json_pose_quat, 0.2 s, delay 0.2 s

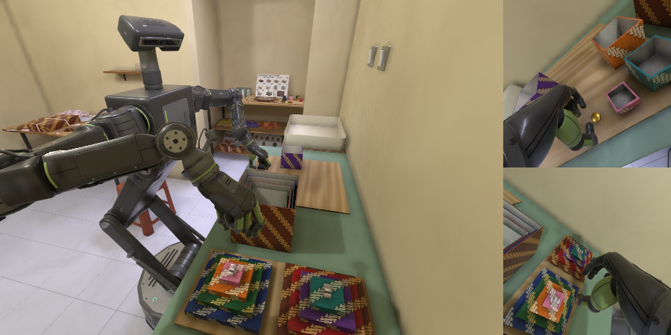R 453 -382 238, -1 0 -100, 100 0 -1, 38, tips 15 20 124, 24 74 126, 6 73 125, -10 40 66, -22 39 60. L 358 254 28, 1 0 -100, -100 0 -1, 19, tips 17 -24 106, 17 -71 108, 6 -44 74, -10 -40 66, -21 -39 60. Base. Camera 574 -729 581, -22 85 -47, 97 25 0
{"right": {"position": [0.453, -0.382, 0.238], "rotation": [0.003, -0.707, -0.707, 0.001], "gripper": 0.038, "thumb": [0.015, 0.020, 0.124], "index": [0.024, 0.074, 0.126], "middle": [0.006, 0.073, 0.125], "ring": [-0.010, 0.040, 0.066], "little": [-0.022, 0.039, 0.060]}, "left": {"position": [0.358, 0.254, 0.028], "rotation": [0.003, -0.708, 0.706, -0.004], "gripper": 0.019, "thumb": [0.017, -0.024, 0.106], "index": [0.017, -0.071, 0.108], "middle": [0.006, -0.044, 0.074], "ring": [-0.010, -0.040, 0.066], "little": [-0.021, -0.039, 0.060]}, "base": [0.000, 0.000, 0.000]}

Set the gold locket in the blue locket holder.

{"right": {"position": [0.454, -0.382, 0.238], "thumb": [0.015, 0.021, 0.124], "index": [0.024, 0.074, 0.125], "ring": [-0.010, 0.041, 0.066], "little": [-0.021, 0.039, 0.060]}, "left": {"position": [0.357, 0.251, 0.023], "gripper": 0.018, "thumb": [0.017, -0.024, 0.107], "index": [0.017, -0.070, 0.107], "ring": [-0.010, -0.040, 0.067]}}
